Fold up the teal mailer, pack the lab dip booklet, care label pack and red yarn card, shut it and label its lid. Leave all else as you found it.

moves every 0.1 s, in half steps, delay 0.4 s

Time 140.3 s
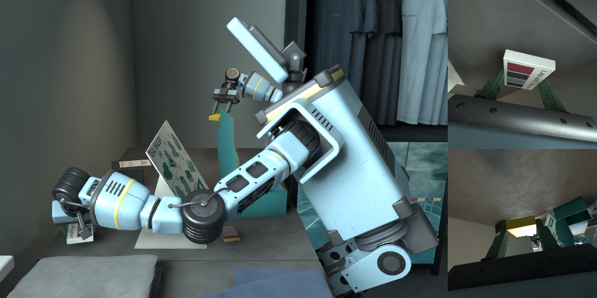C515 R494588711473573437592500461048e576572715 L402626506482579559404500471064e487597464

L502494500
L510470491
L520442481
L523428476e512466472
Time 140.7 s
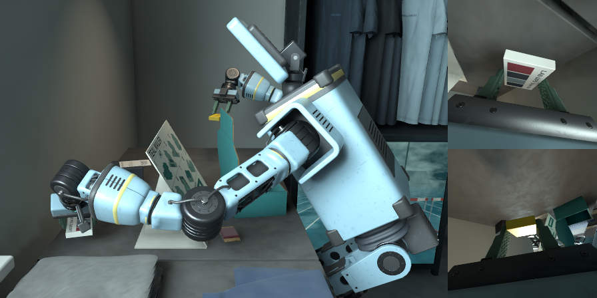C515 R494588711473573437592500461048e576572715 L402624505482579559404500471064e487596464

L523426478
L523428478
L523432478
L515458486
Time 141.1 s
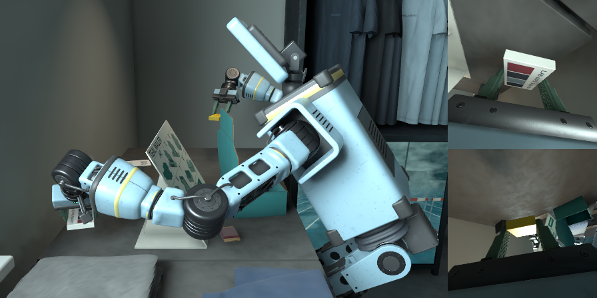C515 R494588711473573437592500461048e576572715 L406613502482579559404499471064e489592460

hold
hold
hold
L500498500
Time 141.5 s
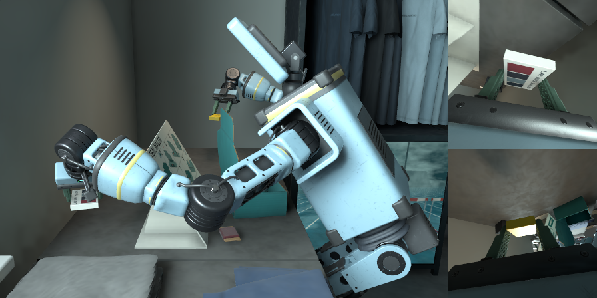C515 R494588711473573437592500461048e576572715 L410600498482579559404500471064e491587456

R500494500 L500492500
R500482500e495496497 L500484500e497490505
R502470500e492490494 L500472498e498480507
R502462500e492480494 L500462498e498470509
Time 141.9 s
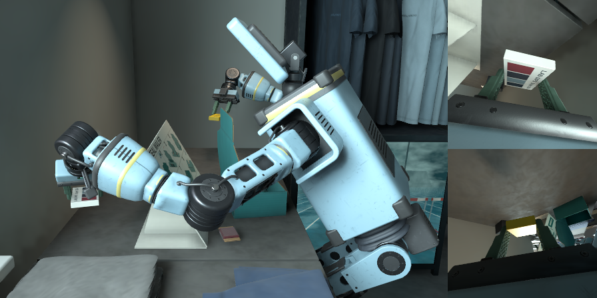C515 R494588711473573437592500461048e576572715 L410600498482579559404500471064e490587456

R500456500e490472494 L500456500e496466509
R500450500e488470493 L500448500e494466510
R500458502500500502500e490472494 L500456500e496468509
R500458500500500502500e494468493 L500456502500500502500e499464506
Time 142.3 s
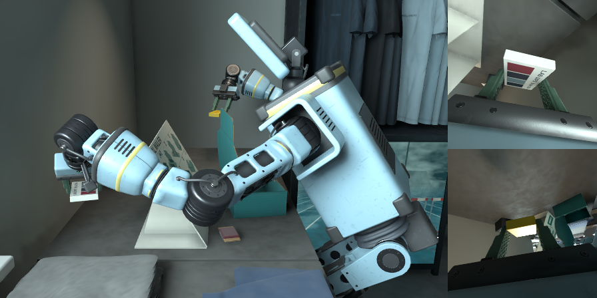C515 R495580711473573437592500461048e574570714 L410593498482579559404500471064e490583458

R500454500e494462493 L500454502e499460506
R500452500e494458493 L500452500e499458506
R500454500e494458493 L500456500e498458507
R500454500e494460493 L500456500e499458506
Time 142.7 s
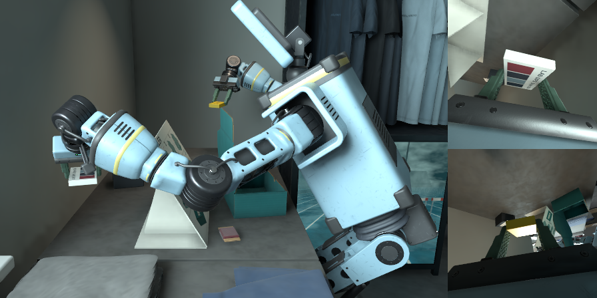C515 R494572711472573437592501461048e572563713 L410584498482578559404499471064e489575459

R500456500e494460493 L500454500e499458506
R500458500e496460493 L500456500e499458506
R500458500e496460493 L500458500e501460506
R500458500500500502500e498460492 L500460500e501460506
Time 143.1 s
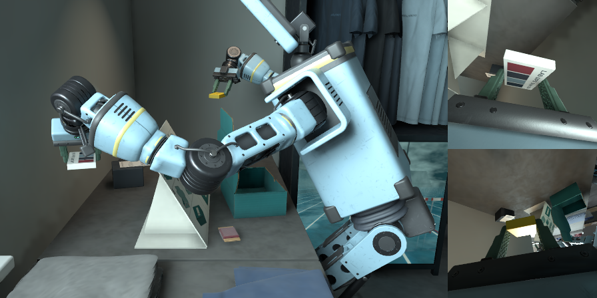C515 R495561711472573437592501461048e571554711 L410574498482578559404499471064e489566461

R500458500e498460492 L502460500e501460506
R502462500e498460490 L502460500500500502500e503460505
R502462500e497458488 L500460500e504458507
R500458500e495452487 L498458500e502454510
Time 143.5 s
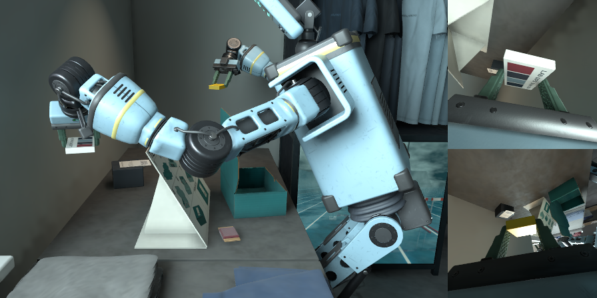C515 R495552711472573437592502461048e570545710 L410564498482578559404499471064e488557462

R500458500e492450485 L500458498e503452512
R500462500e494450483 L500460500e503452514
R498468500e493452479 L500468500e506454515
R498480500501500498500e492454477 L500480500500500498500e508458517
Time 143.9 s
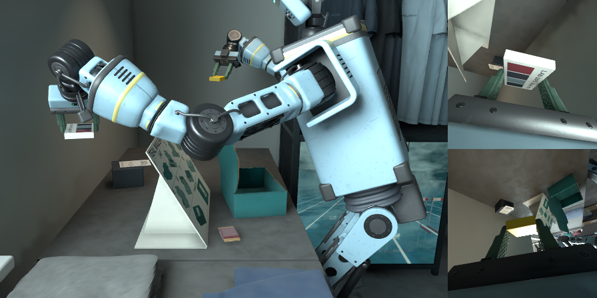C515 R495543711472573437592502461048e569535707 L410555498481578560404498471064e489547464

R498494500e491470480 Le503474514
R498506500499500496500e491494488 L498506500498500499500
R498510500e493506498
Re498502500 L500496502500500500500
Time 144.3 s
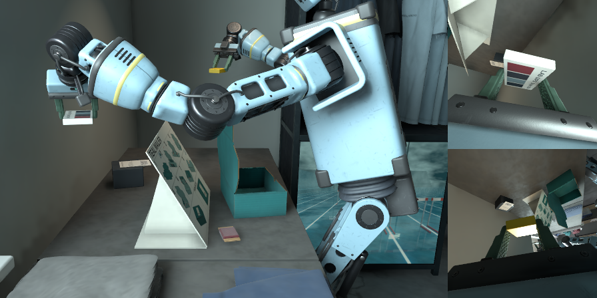C515 R495536711472573437592502461048e567525703 L410548498481578560404499471064e490537467

hold
hold
hold
B498497504
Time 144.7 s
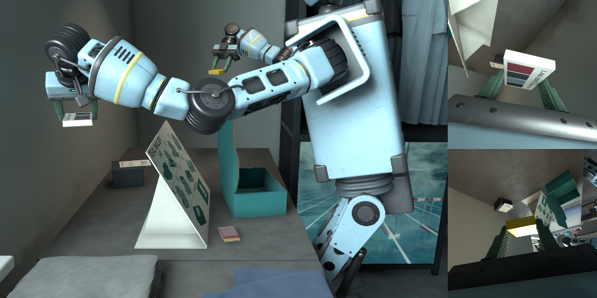C515 R494537711474573437592500461048e566524701 L410549498482579559404500471064e490537468

B495492510
B492486517
B489481524
B487477530
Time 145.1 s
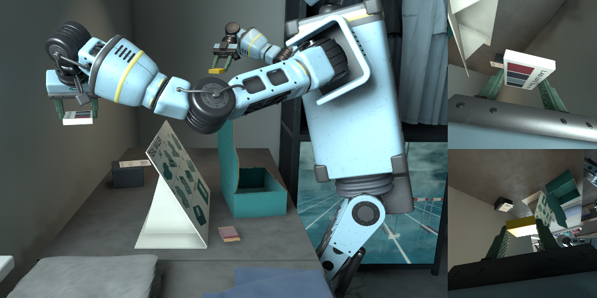C515 R494537711474573437592500461048e566524701 L411549498482579559404500471064e491537468

B485472536
L500498500 B483469540
B481466543
R503498503 B480464545
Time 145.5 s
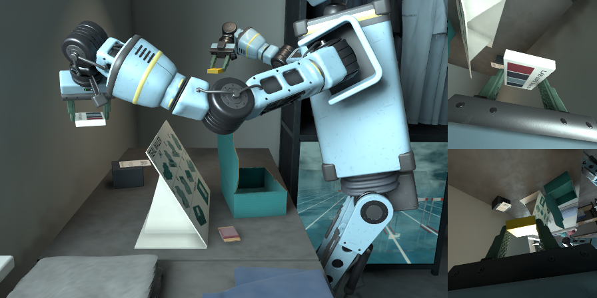C515 R491537709478573435595500468048e564524705 L423549491478579558406500465064e505537467

B480463547
B480463547
B480464546
B481465544
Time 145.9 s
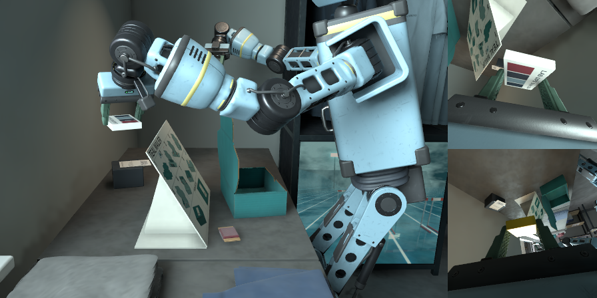C515 R486537706487573433598500480048e558524712 L447549481471579554412500453064e531537468

B483468541
B484471537
B486476531
B489480525
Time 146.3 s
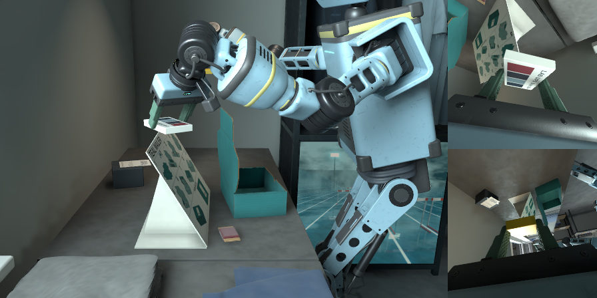C515 R482537703496573432600500494048e552524718 L474549475463579550419500441064e559537473

B491485520
B494491513
hold
hold
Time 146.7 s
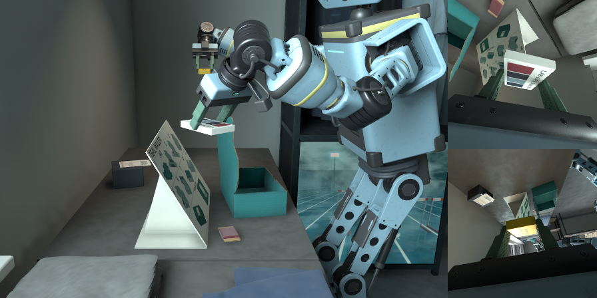C515 R478537700503573432600500504048e547524722 L493549472459579546425500433064e578537479

hold
hold
hold
R519530475e525530527 L521516542500506500500
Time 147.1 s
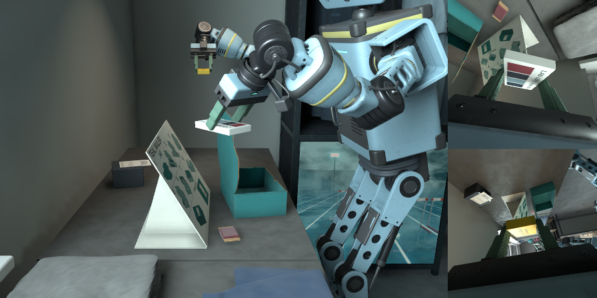C515 R478537699504573432600500506048e546524722 L497549471458579545427500432064e582537480

R534560444500498500500e546554546 L538536581500510500500
R545578431500496500500e550562544 L549546601500512500500
R545576431498496500500 L550542605502514500500
R546578427 L551544609502514500500
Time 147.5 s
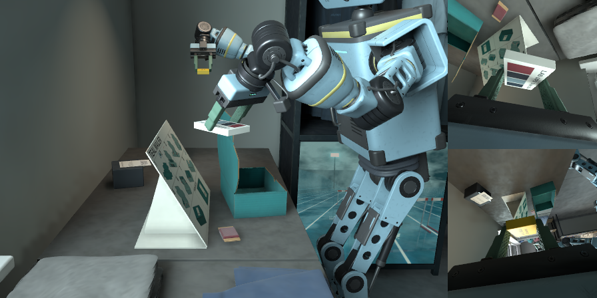C515 R479539697504573432600500506048e548526725 L498550474458579545426500433064e584539480

R544580428498496499500 L549546610502514500500
R545578430 L549544610500514500500
R544580428500496500500 L551546609500514500500
R546580427 L551546609501516498500
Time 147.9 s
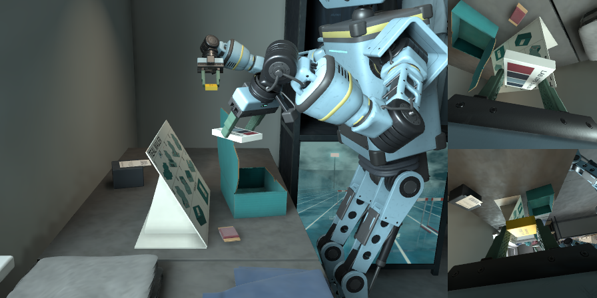C515 R488556682506573432600500508048e558539732 L509560497463579549420499440064e597552479

R545578430498498500500 L549546608501516498500
R543578430498498500500 L541548609500516500500
R545578430500496500500 L533552609500516500500
R545578430500496500500 L518558607502516500500
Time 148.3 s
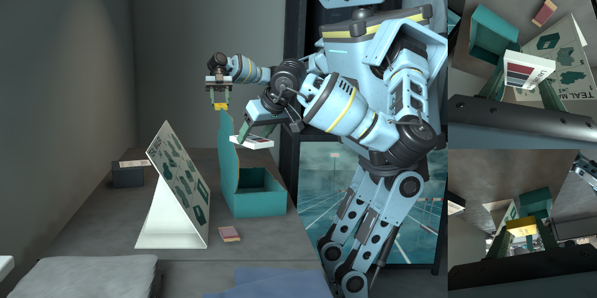C515 R499574666508573433599500511048e564549733 L519570521468579552414500449064e605561481

R545578430 L503564604502518500500
R543578430500498500500 L492566603500520502500
R541576432500496500500 L488566602500520502500
R530552454 L486568602500520500500
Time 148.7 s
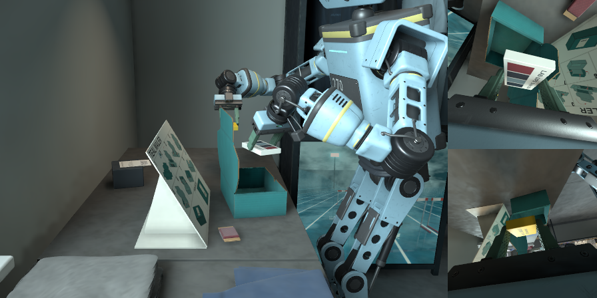C515 R509591651509573433599500514048e568558730 L526582545475579556409500459064e605569488

R512520481 L486570604500520500500
L487572598500518500500
L487576590500514500500
L491554558
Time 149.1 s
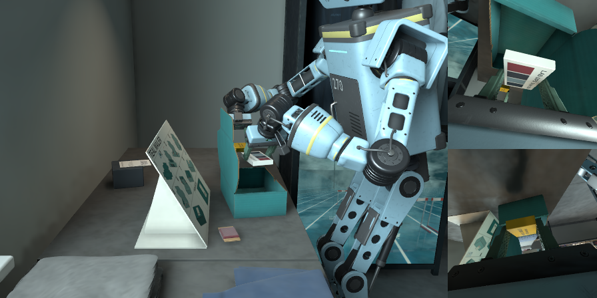C515 R517606637511573433599500516048e570567724 L523597568484579560403500474064e596578501

L497520521
R502498500 L500502500
hold
hold
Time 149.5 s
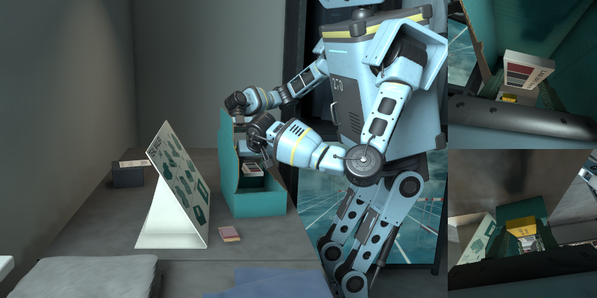C515 R517606637511573433599500516048e570567724 L521612586491579561401500484064e590584514

hold
L498528511
L496558519
L497570523
L497566523
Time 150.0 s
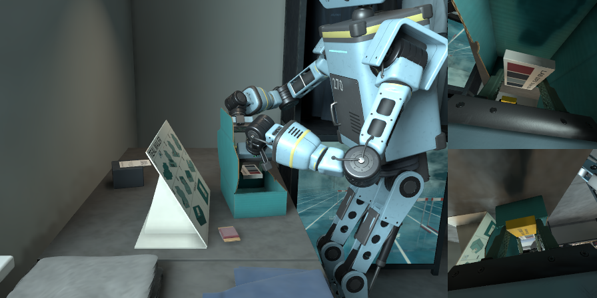C515 R517606637511573433599500516048e570567724 L521612586490579561401500484064e591584514

L497558521
L498552517
L499538513
L498526509500500502515
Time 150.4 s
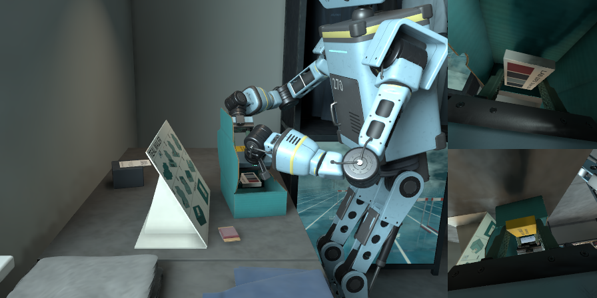C515 R517606637511573433599500516048e570567724 L520623590491579561401501484064e592587520

L499512504
L500504500
hold
hold
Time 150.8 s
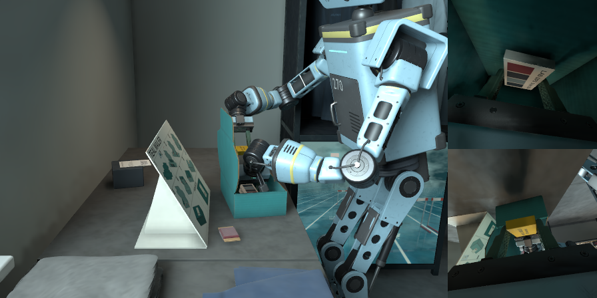C515 R517606637511573433599500516048e570567724 L520634594490579561401500484065e592589524

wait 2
L502472489
L503440479
L503418470
R501502494 L508408465
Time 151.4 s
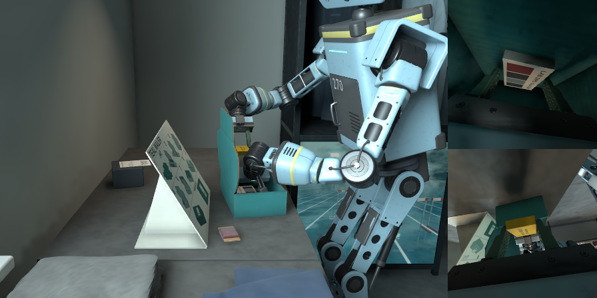C515 R517606637511573433599500516048e570567724 L520635594490579561401500484079e593589524

R504504456 L512408450500500498500
R508506414 L522420429
R511508392500500500500 L538450409498500499500
R511508392 L551480395
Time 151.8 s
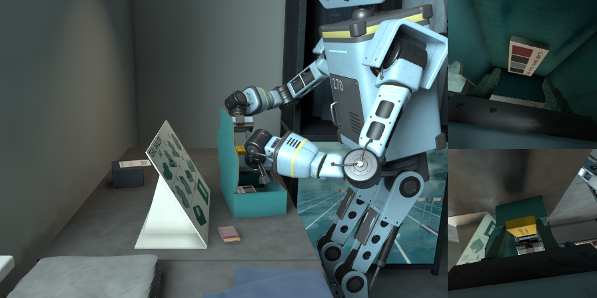C515 R517606637511573433599500516048e570567724 L521618588489579561401499484079e592586517

R511508394 L558496391498500499500e576466414
R511508394 L562500390498498499489
R513510394 L562502390498498499500
R511508394 L560500391
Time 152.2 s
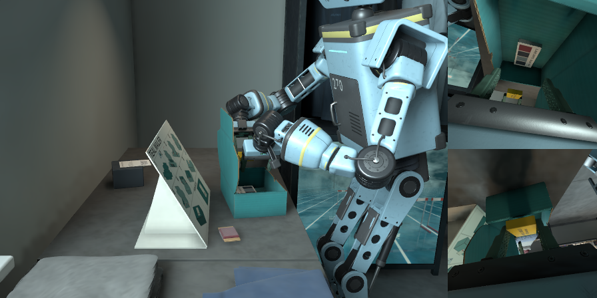C515 R520608613511573433599500516048e564573711 L530606567490580560401500483079e600581502

R511508392 L555500388498498499500
R509508403 L542502391496498499500
R506504441 L493502403496498499500
R502500481 L441500420496498499500
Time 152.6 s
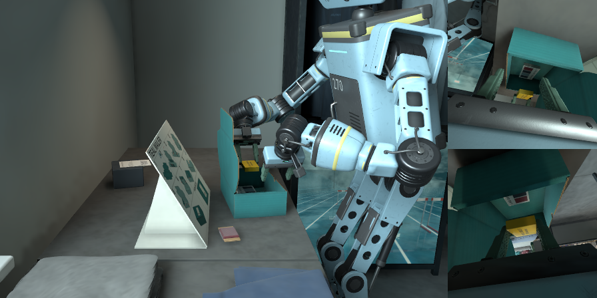C515 R523610593511573433599500516048e559577693 L542606546489581558402500482068e619570485

L403500447496498499500
L383500469496498499500
L375500477496498499500
L375504479496498499500
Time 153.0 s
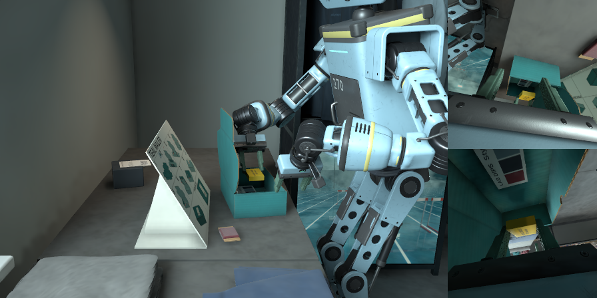C515 R524611579510573433599501516048e558578682 L542606524489582556402500480068e623562479

R500500500 L386526480494498499500
R500500500500500498500 L404554484
L440588492
L477604497
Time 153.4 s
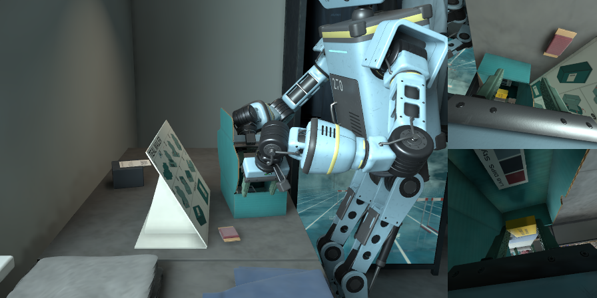C515 R524611579510573433599500516048e558578682 L516607518489584554402501479068e599566487

L496574499
L500528500
L500504500
L500502502498498500500
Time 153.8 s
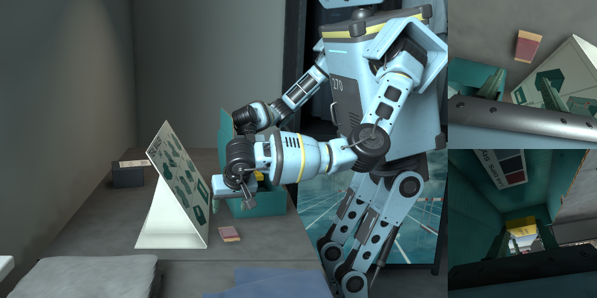C515 R524611579511573433599500516048e558578682 L503623515489584553402501479068e584568497

hold
hold
R501530487 L504520499500498500500
R504562472 L506540499500496500500
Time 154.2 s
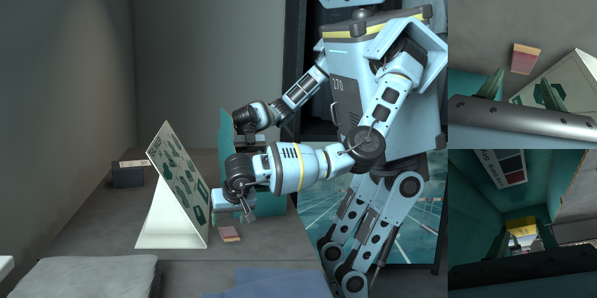C515 R524611579511573433599500516048e558578682 L502627515489585552402500478068e584569498

R506574466e512514466 L505544503
R503568468e510510467 L499530506500500500465
R502562475e511510469 L499516504500500500500
R503554479
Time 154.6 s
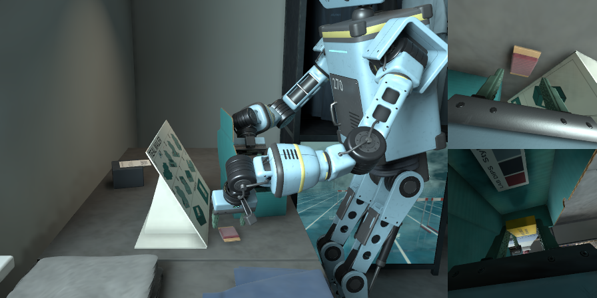C515 R525618576512573433599499516048e559580678 L503631515488585551403500477068e584570499

R503538485 L500500500
R502526489500500502515 L500496500
R501516496 L501476494
R500502500 L503454487
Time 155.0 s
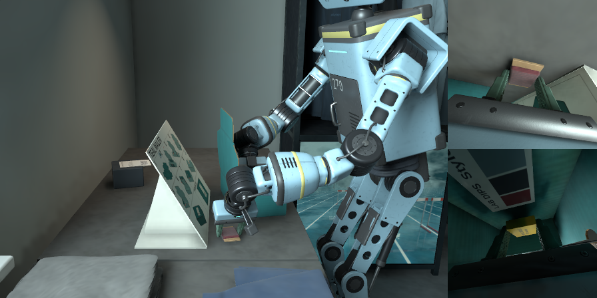C515 R525631570511573433599500516048e561582671 L503635516488585551403500477046e584571501

R498476511 L504442483
R496450519 L506444484
R496432528 L504442485
R497422530 L503446487
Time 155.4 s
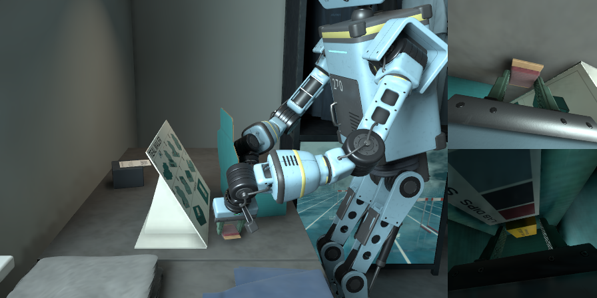C515 R526635569511573433599500516063e562582669 L503630514487585551403500476046e585570499

R496414534e479478542 L502466491
R495418532e478476538 L501490498
R498450519500500498500e487486524
R499484506
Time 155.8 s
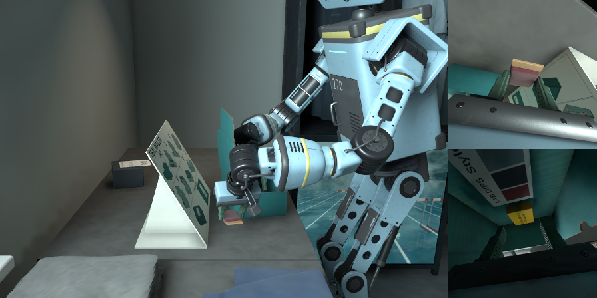C515 R525619575510573433599501516063e560580677 L504617511487585551403500476046e587567494

hold
hold
hold
hold
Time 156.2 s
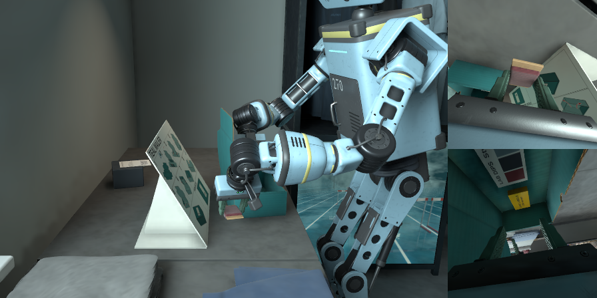C515 R524610579511573433599500516063e557577682 L504617511488585551403500476046e587566494

R510500524512482505489 L539484517500502500500
R520500549521462511500 L578470535
R523496562526454514500 L596464549500504500500
R524498566528450514494 L596464563502506500500e582494464
R516500566529450516500 L580472584
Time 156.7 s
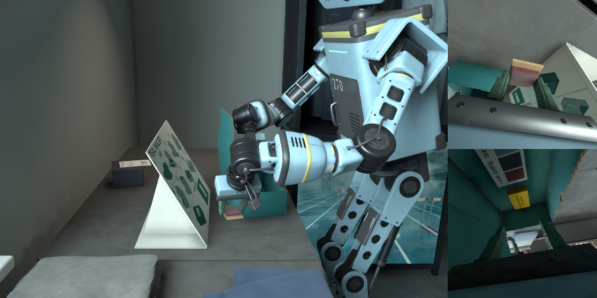C515 R525610581513575436598501521060e556576683 L507615512488585551403500477046e591567492

R507502564527448518500 L558482605501504498500
R501502562524448521500 L533492618501506498500
R492500560521448526500 L511496623
R485502555517450529500 L498500620500504500500
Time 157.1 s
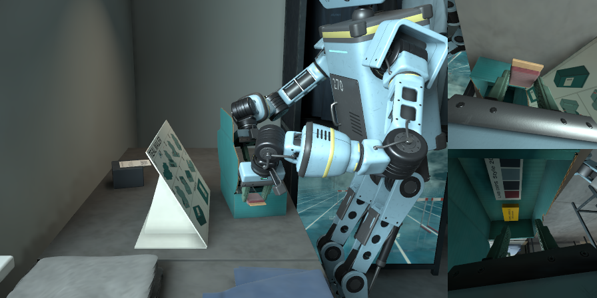C515 R529609593522586455586504550046e550569687 L525608523488585551402499479046e608567485

R475504551515450529500 L489502618
R472502548513452530500 L480502612
R471502548512450532500e489470530 L473504611500502500500
R471502548512450532500e492470535 L472512606
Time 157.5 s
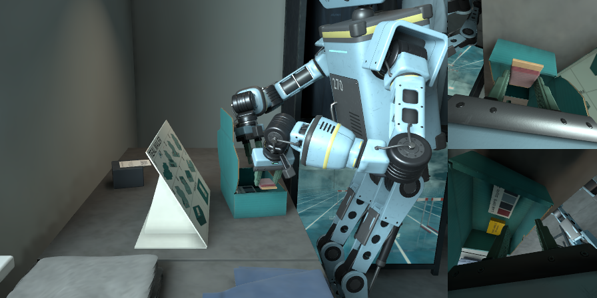C515 R528610606519596478560506580046e546562690 L530607549491585552402500482046e604574492

R471502548512450532500e496474536 L474524603
R472502548512452532500e501476539 L478544579
R472504548511452530500 L486564553
R481502531509466520500 L493574532
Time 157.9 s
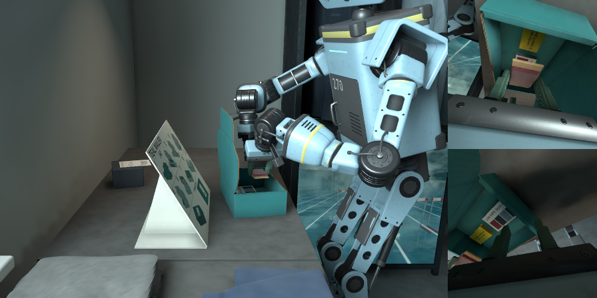C515 R521610618499600493519507598046e543556696 L524609576492585552401500484046e591581507

R493500512504486509500 L497574521
R498498500500498502500 L497562515
L498542511500500502515
R500500500 L499524504
